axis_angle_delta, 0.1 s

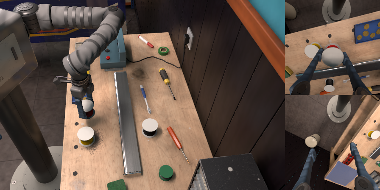R 283 -326 1161, 0 0 -100, 34 94 0, 124. L 403 61 981, 1 0 -100, -16 99 0, 66. Camera 877 -506 1857, -24 62 -74, 92 39 3

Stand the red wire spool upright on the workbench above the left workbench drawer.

right position: 0.0 0.0 0.0; rotation: -1.00 -0.05 0.00 0.1
left position: -2.1 1.7 -3.9; rotation: -0.15 0.53 0.84 0.8; gripper: 5.6
